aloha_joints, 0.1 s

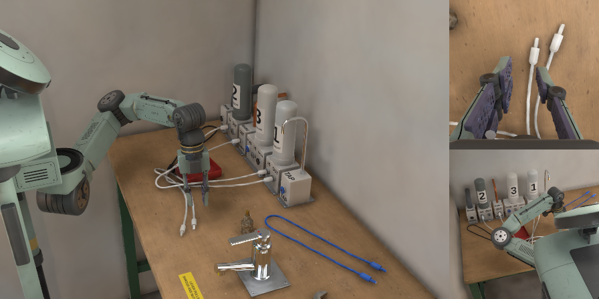R joints -58 102 65 124 -117 -94 29, 580 -79 83, 2 -16 -99, -98 19 -5, 30. Torso joints 581. Base. Camera 202 -1207 949, 33 80 -51, 93 -38 1
[-1.015, 1.780, 1.128, 2.171, -2.037, -1.647, 0.510, 0.25, 0.581, 0.000, 0.000, 0.000]

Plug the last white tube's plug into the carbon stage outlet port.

[-0.994, 1.741, 1.140, 2.167, -2.059, -1.678, 0.604, 0.25, 0.581, 0.000, 0.000, 0.000]
